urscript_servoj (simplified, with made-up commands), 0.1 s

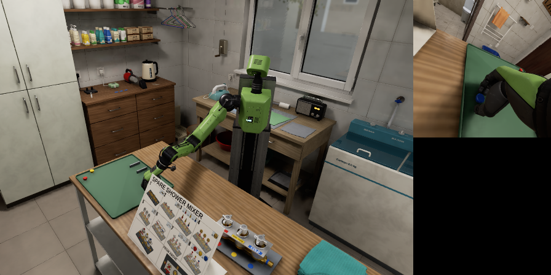R joints 34 32 75 -87 47, 590 -487 842, 0 0 -100, 50 -87 0, 32, tips 15 23 124, 24 70 125, 6 71 125, -10 40 66. Torso joints 637. Base. Camera 1661 -21 1775, -87 -15 -47, -19 98 3
servoj([0.5972, 0.5604, 1.3106, -1.5114, 0.8184])
rq_move(170)
set_thumb([0.015, 0.023, 0.124])
set_index([0.024, 0.070, 0.125])
set_middle([0.006, 0.071, 0.125])
set_ring([-0.010, 0.040, 0.066])
set_torso([0.637])
set_base([0.000, 0.000, 0.0000])

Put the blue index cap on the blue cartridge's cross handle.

servoj([0.6018, 0.5591, 1.3060, -1.5105, 0.8161])
rq_move(188)
set_thumb([0.016, 0.030, 0.122])
set_index([0.024, 0.067, 0.124])
set_middle([0.006, 0.068, 0.124])
set_ring([-0.010, 0.040, 0.065])
set_base([0.000, 0.000, 0.0006])
